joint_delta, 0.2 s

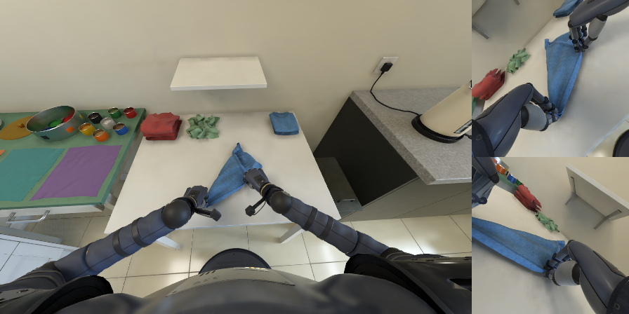R joints 5 36 -48 114 -14 -38 49, 458 -77 20, 38 18 -91, 82 38 42, 0, tips 15 42 125, 21 53 126, 5 51 127, -12 47 122, -28 49 109. L joints 12 40 -57 129 1 -77 56, 365 108 27, 0 0 -100, -98 21 0, 0, tips 15 -40 125, 22 -50 126, 6 -49 126, -13 -47 121, -28 -49 109. Torso joints 729. Base. Camera 124 -5 652, 60 -4 -80, -7 -100 0

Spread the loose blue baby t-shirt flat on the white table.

R523514494533542458484500t505539478i497475488m500486491r500500500l500500500 L516499512523523469490500t506461479i496523488m499512494r500500500l500500500 B500500500
